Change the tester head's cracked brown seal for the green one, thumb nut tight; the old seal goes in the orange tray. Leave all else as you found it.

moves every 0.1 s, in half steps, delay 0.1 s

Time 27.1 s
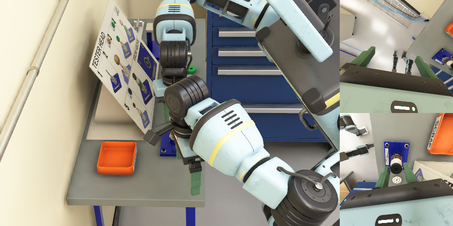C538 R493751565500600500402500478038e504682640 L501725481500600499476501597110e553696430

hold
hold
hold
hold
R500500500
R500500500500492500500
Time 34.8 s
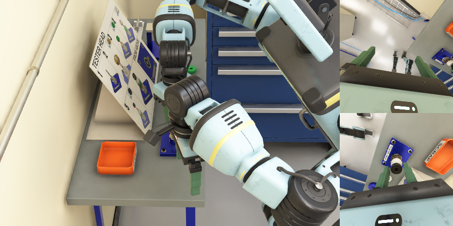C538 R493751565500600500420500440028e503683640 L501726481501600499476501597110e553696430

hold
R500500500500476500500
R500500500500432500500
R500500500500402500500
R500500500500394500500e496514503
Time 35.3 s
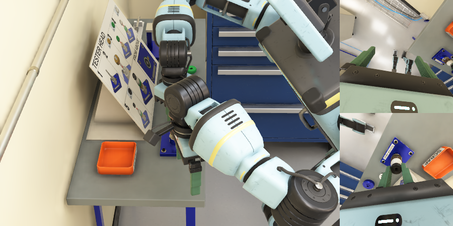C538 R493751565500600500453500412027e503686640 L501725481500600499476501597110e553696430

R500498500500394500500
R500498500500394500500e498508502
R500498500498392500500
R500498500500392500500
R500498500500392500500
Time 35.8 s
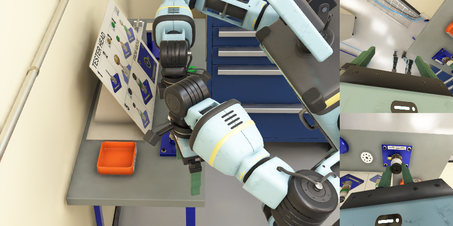C538 R493751565500600500541500409027e502689641 L501726481501600499476501597110e553696430

R500498500498392500500e500506502
R500498500500392500500
R500496500500394500500
R500496500500394498500
R500496500500392500500e498508500
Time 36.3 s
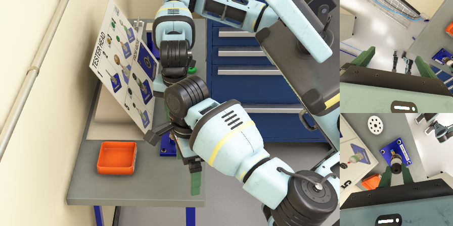C538 R493751565500600500599500487027e501693641 L501725481500600499476501597110e553697430

R500496500500392500500
R500496500500394498500
R500496500500394498500e500504500
R500496500500392500500
R500496500500392500500
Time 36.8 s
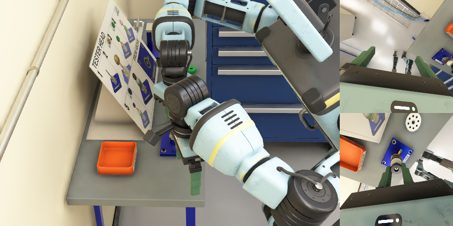C538 R493751565500600500563500578027e501695642 L501726481501600499476501597110e553697430

R500494500500394500500
R500494500500394500500e497506496
R500494500500392500500
R500494500500392500500
R500494500500392500500e498504498
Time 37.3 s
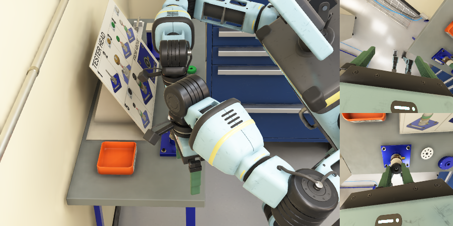C538 R493751565500600500467500594027e500699642 L501725481501600499476501597110e553696430

R500494500500394500500
R500494500500394500500
R500494500500416500500
R502500500502460500500e500496498 Le500502500
hold
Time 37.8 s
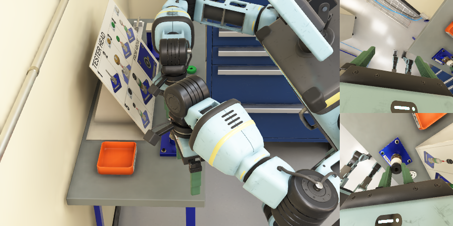C538 R493750565500600500406500535027e500699641 L501725481500600499476501597110e553696430

R500500500
hold
R500492500500508500500
R500480500500520500500
R504474483500528500500
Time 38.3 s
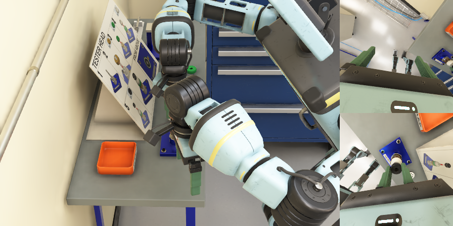C538 R493749565500600500408500538027e500698641 L501726481501600499476501597110e553696430

R514480456500532500500
R521502431500532500500
R525528416500532500500e482502424
R526552418500532500500e484510421
R521568431498532500500
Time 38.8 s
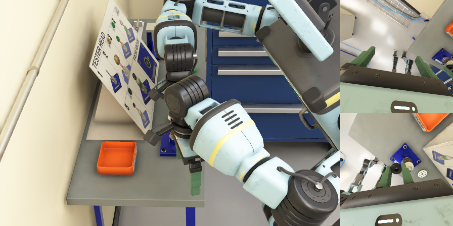C538 R498750549500600501423500564027e496697623 L501726481501600499476501597110e553697430

R516574450498532500500
R510572466498532500500
R506564481498532500500
R503552492500532500500
R502538498500532500500
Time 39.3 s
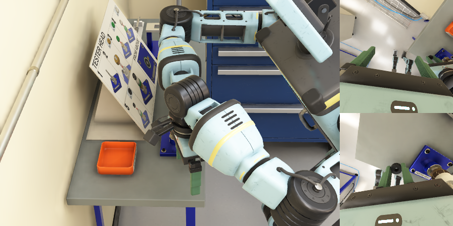C538 R501768538500600500446500584027e495707614 L501725481500600499476501597110e553697430

R500524500500532500500
R500512502500526500500
R500504500
hold
R500500500
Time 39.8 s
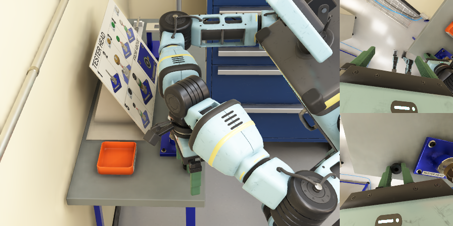C538 R501773538500600500465500594027e495709614 L501725481500600499476501597110e553697430

hold
R500500500500500500523
hold
hold
hold
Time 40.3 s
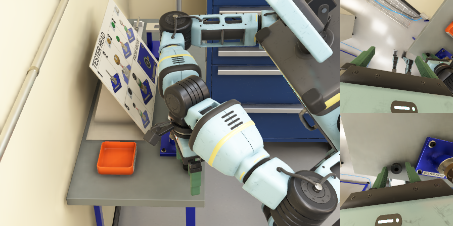C538 R501773538500600500465500594050e495709614 L501725481500600499476501597110e553697430

R500494500500502500500
R500482500500508500500
R501460504500512500500
R499436506500512500500e503458508
R494420517500512500500
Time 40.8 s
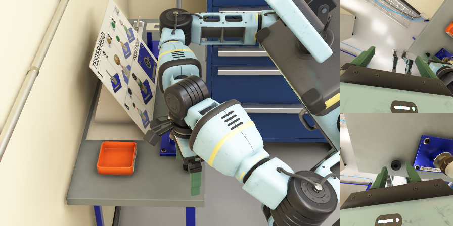C538 R501764539500600500472500596050e495704615 L501725481501600499476501597110e553696430

R490416532500512500500
R484424550500512500500
R478438565500512500500
R476462576502512500500
R478488578502512500500
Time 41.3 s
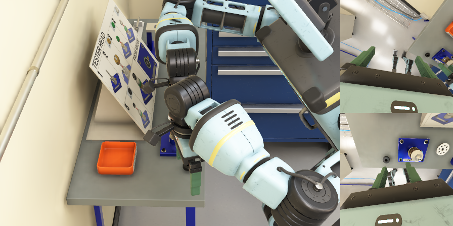C538 R496746553500600500483500599050e498695631 L501726481500600499476501597110e553696430

R481512567500512500500
R486534548500510500500e512514547
R491542527502510500500
R497538510500512500500
R498530502500512500500
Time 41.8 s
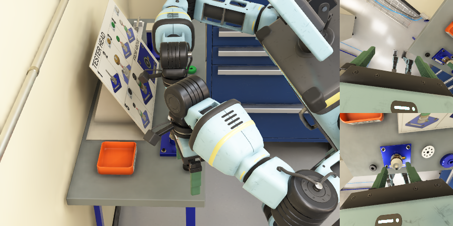C538 R493754565500600500494500600050e500699642 L501725481500600499476501597110e553696430

R500520500500512500500
R500512498500510500500
hold
hold
R500500502500500500460
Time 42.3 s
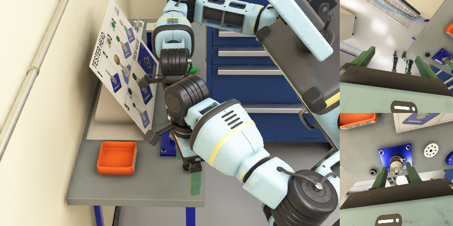C538 R493757565500600500501500600050e500701641 L501725481500600499476501597110e553696430

R500500502500500500460
R500500500500500500460
R500500500500500500467
hold
hold
R500486500
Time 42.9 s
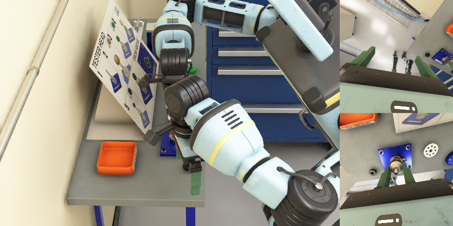C538 R493757565500600500501500600032e500701642 L501725481500600499476501597110e553696430

R500472500
R500460500
R500450498
R497438492
R494432485e501458478
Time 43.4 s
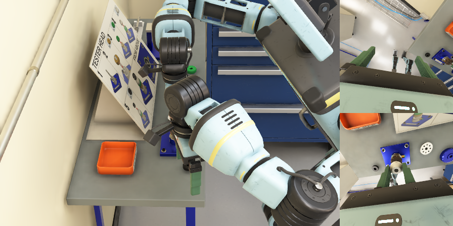C538 R493745564500600500501500600032e501695641 L501725481500600499476501597110e553696430

R487448463
R482472442
R477512430
R476546426
R479568434
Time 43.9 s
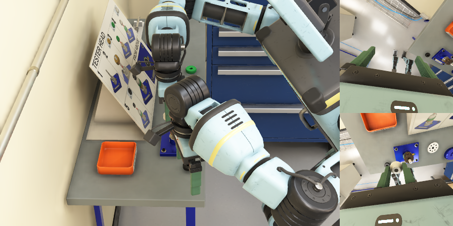C538 R488742549501600500501500600032e497693625 L501725481500600499476501597110e553696430

R483580444
R486584457
R490582469
R493574481e497530480
R496566488e498526486
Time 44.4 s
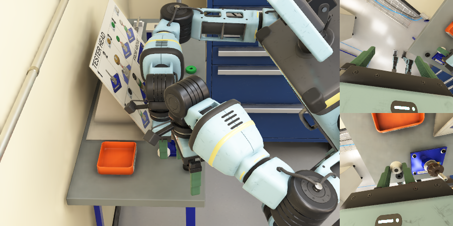C538 R484764538500600500501500600032e495703614 L501725481501600499476501597110e553696430

R499550494
R500542498
R498524500
R502516502
R500506500
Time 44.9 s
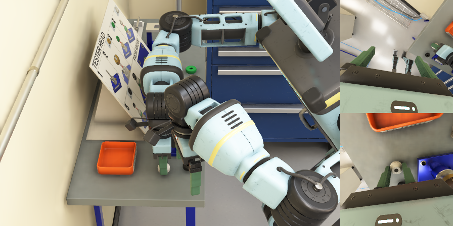C538 R484773537500600500501500600032e495708613 L501725481500600499476501597110e553696430

hold
hold
hold
R500502500500500500518
hold
R500500500
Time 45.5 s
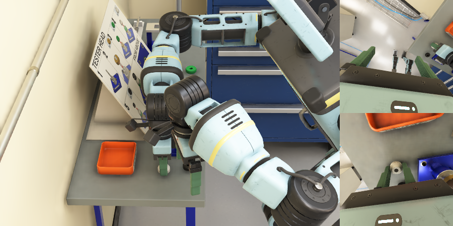C538 R484774537500600500501500600050e495709613 L501725481500600499476501597110e553696430

hold
R500492500
R500482500
R493464507
R484444520
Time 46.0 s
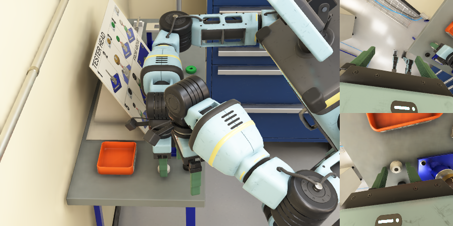C538 R484771537500600500501500600050e495706614 L501726481501600499476501597110e553696430

R475436540
R470438560
R479450573
R502460580
R530472573
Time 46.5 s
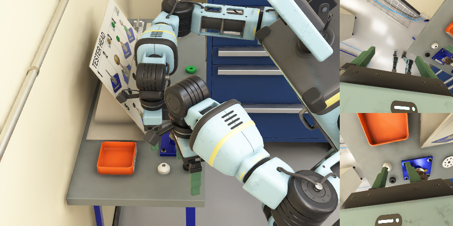C538 R478755552500600500501500600050e497700630 L501726481500600499476501597110e553696430

R552486556e516488562
R560502539e512494545
R556512525e510500529
R540522515
R519530506
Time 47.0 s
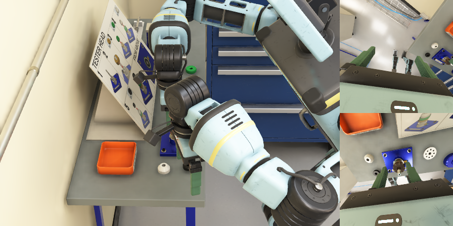C538 R492754564499600500501500600050e500699642 L501725481500600499476501597110e553696430

R504530501
R500522500
R500512500
hold
hold
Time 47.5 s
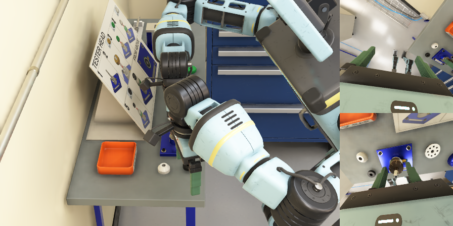C538 R493760565500600500501500600050e500701642 L501725481500600499476501597110e553696430

R500500500500500500460
R500500500500500500460
R500500500500500500460
R500500500500500500490
R500500500500500500490
R500500500500500500490
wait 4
R500486500
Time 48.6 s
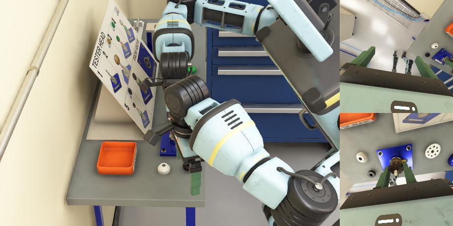C538 R493760565500600500501500600036e500701642 L501725481500600499476501597110e553696430

R500472500
R500456500
R500446500
R496440499
R489438495e503466490
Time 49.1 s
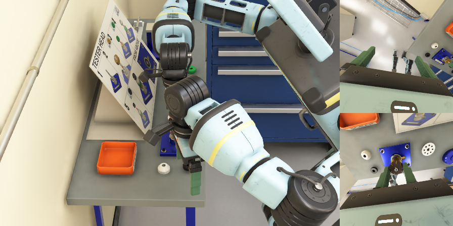C538 R493748565500600500501500600036e501696642 L501725481500600499476501597110e553696430

R468444484e499466478
R446458471
R426490461
R416518457
R416540457
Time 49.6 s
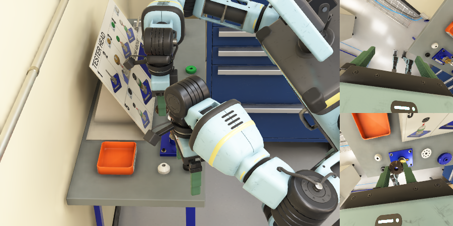C538 R480740558501600500501500600036e498693631 L501725481500600499476501597110e553696430

R418552458500500502500
R424560462
R431564465
R444560471
R459552479
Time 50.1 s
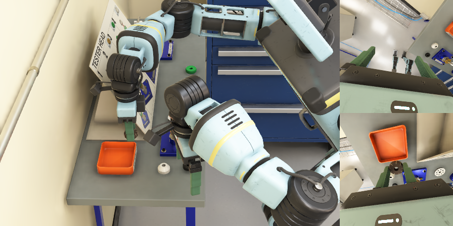C538 R459754547501600500501500600036e495702614 L501725481500600499476501597110e553696430

R476540489
R489526495
R496514499
hold
hold
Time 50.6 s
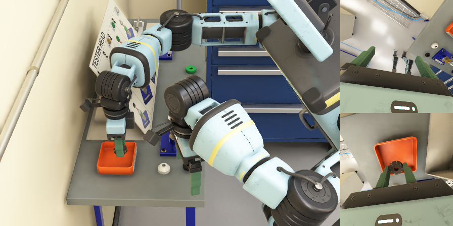C538 R454762545500600500501500600036e495705611 L501725481500600499476501597110e553696430

hold
R491502505
R483508510
R487524508
R491538505
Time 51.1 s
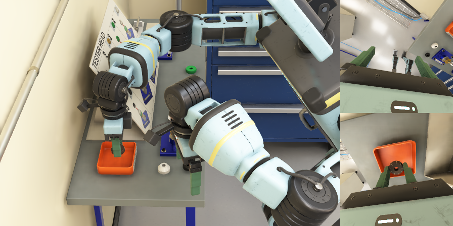C538 R452764547500600500501500600036e495707611 L501725481500600499476501597110e553696430

R496540501
R498532500e500508498
R500522500
R500514500
hold
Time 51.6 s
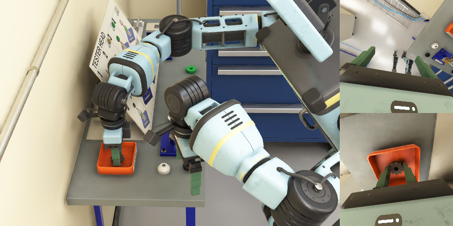C538 R451772547500600500501500600036e495710610 L501725481500600499476501597110e553697430

hold
hold
R500502500500500500514
hold
hold
hold
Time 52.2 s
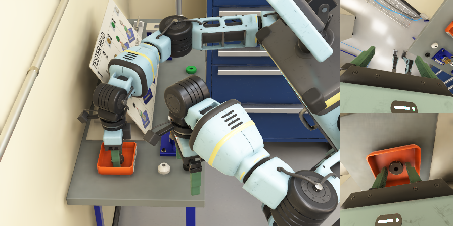C538 R451773547500600500501500600050e495710610 L501725481500600499476501597110e553697430

R500492500
R500478500
R502464502
R507452505
R524450517
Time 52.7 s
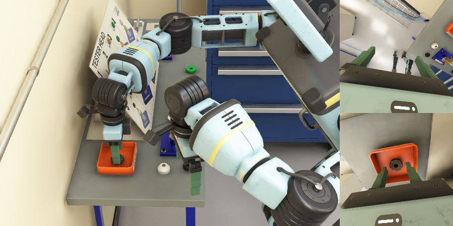C538 R452765547500600500501500600050e495706611 L501726481500600499476501597110e553697430

R551456536
R570466553
R577476563
R580486568
R578492570
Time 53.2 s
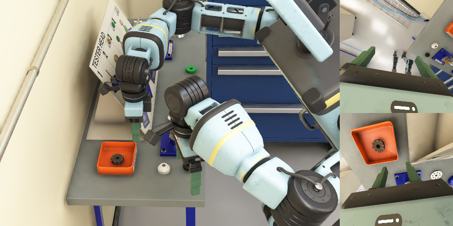C538 R470757561499600500501500600050e498701634 L501725481500600499476501597110e553697430

R574494575e530490587 Le502500500
R571496577
R567498582
R562500585
R558504587
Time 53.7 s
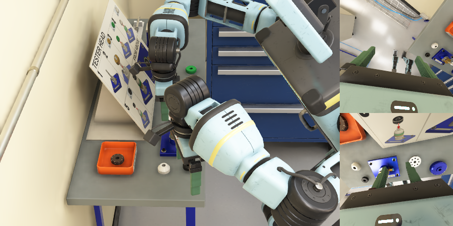C538 R488756583499600500501500600050e508701658 L501725481500600499476501597110e553696430

R554504590
R548504592e574508585
R543506595e579510582
R537506598e589514577
R533508599
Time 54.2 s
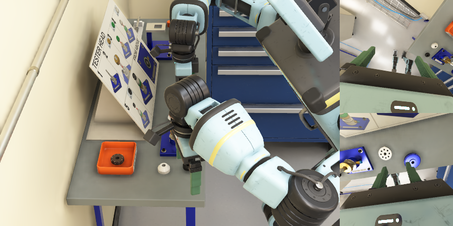C538 R501758609500600500501500600050e529704681 L501726481501600499476501597110e553696430

R527508597
R523508600
R518508603
R511510601
R507512602e594518522
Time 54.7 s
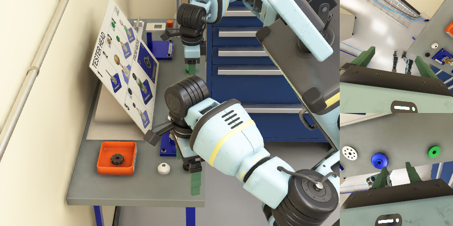C538 R507760636500600500501500600050e558710695 L501725481500600499476501597110e553696430

R503512600e582518513
R502510591e565514506
R498508575e547510504
R497510555
R498508534
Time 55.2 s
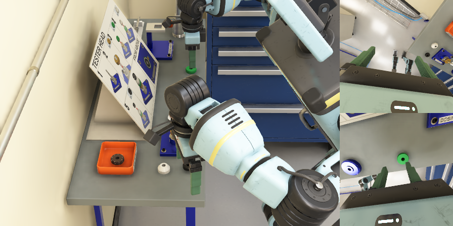C538 R507763659500600499501501600050e574713697 L501726481500600499476501597110e553696430

R498504518
hold
hold
hold
R498514502
R497530504
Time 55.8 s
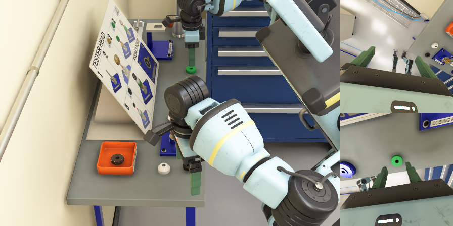C538 R507764661500600500501500600050e575713697 L501725481500600499476501597110e553696430

R496538503
R498538500
R500530500
R502520500
hold
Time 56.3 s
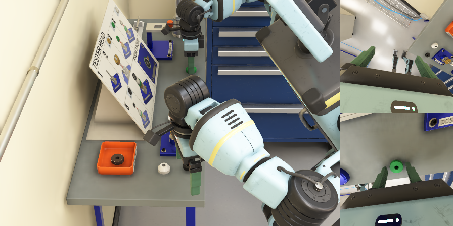C538 R506773662500600500501500600050e575712697 L501725481500600499476501597110e553696430

R500502502
hold
R500500500500500500460
R500500500500500500460
R500500500500500500460
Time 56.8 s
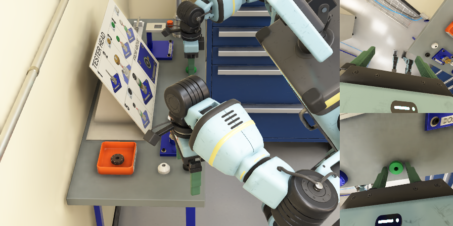C538 R507774662500600500501500600038e575712697 L501725481500600499476501597110e553696430

R500500500500500500490
R500500500500500500490
R500500500500500500490
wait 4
R500484498
R499466494e500506498
R497448474e482506498
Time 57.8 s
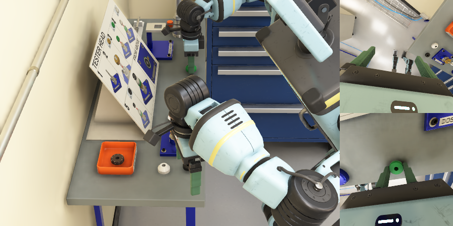C538 R506769661500600500501500600037e575713697 L501725481500600499476501597110e553696430

R493436448
R488440425
R486452409
R485462401
R486468397
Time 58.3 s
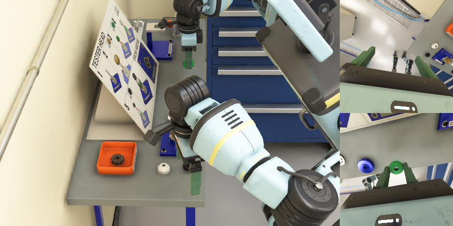C538 R503755641500600500501500600037e558710695 L501725481501600499476501597110e553696430

R486474395
R486478395
R484482395e403470450 Le500500502
R484484395e405466438
R484486395
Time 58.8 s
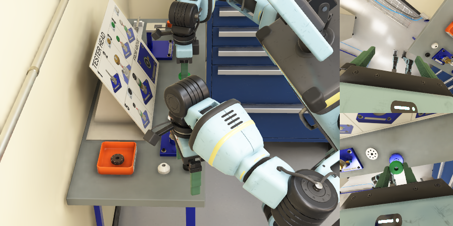C538 R499749611500600501501499600037e530702682 L501725481500600499476501597110e553696430

R486490395
R486490393
R486492393e428474411
R486496395
R485496399
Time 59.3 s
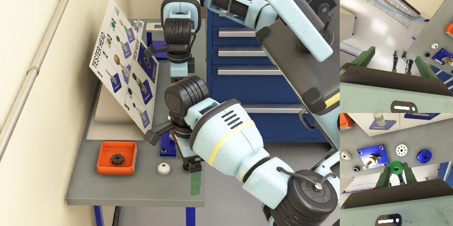C538 R496747582500600501501499600037e509696658 L501725481500600499476501597110e553697430

R486498411
R491502429
R494504452
R496504472
R498502488
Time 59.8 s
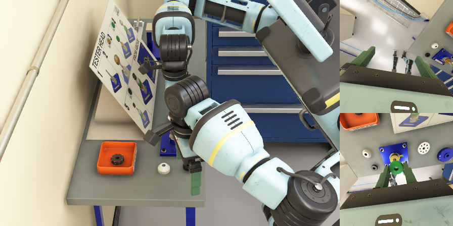C538 R493747565500600500501500600037e501695642 L501726481501600499476501597110e553697430

hold
hold
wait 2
R500504500
R498510500500498500500
R498510500500484500500e500500500
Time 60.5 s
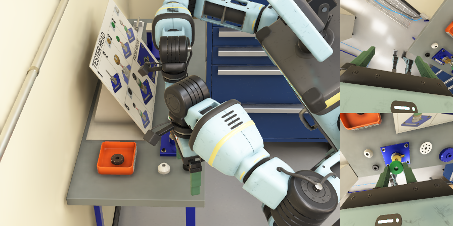C538 R493748565500600500500500600037e501696641 L501725481500600499476501597110e553697430

R500508500500470500500e500500500
R500506500500464500500e500502500
R500506500500462500500
R500508500500462500500
R498510500500464500500
